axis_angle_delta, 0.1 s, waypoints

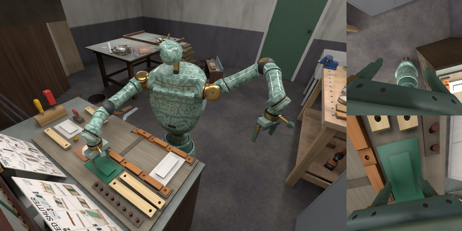R 617 -230 70, 0 0 -100, 97 -25 0, 68. L 282 537 218, 0 0 -100, 70 -71 0, 110. Base. Camera 1039 313 827, -75 -26 -61, -34 94 1

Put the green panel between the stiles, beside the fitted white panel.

right position: 0.1 -0.1 -1.6; rotation: 0.41 -0.49 -0.77 0.7
left position: 0.0 0.0 0.0; rotation: -0.02 -0.93 0.37 0.1
base: 0.0 0.0 0.0
